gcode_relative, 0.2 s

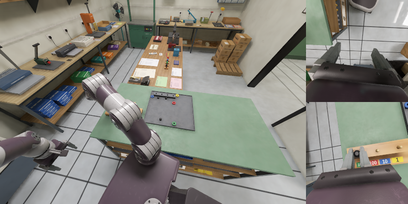R 533 -433 169, 14 -57 -81, -97 -24 0, 20. L 434 14 212, 0 0 -100, -11 99 0, 94. Base. Head -65 50. Camera -27 -69 803, 27 -58 -77, -90 -43 0

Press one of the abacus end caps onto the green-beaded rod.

T1 G91 G1 X-0.7 Y0.0 Z6.2 A0.0 B0.0 C0.0 S0.0
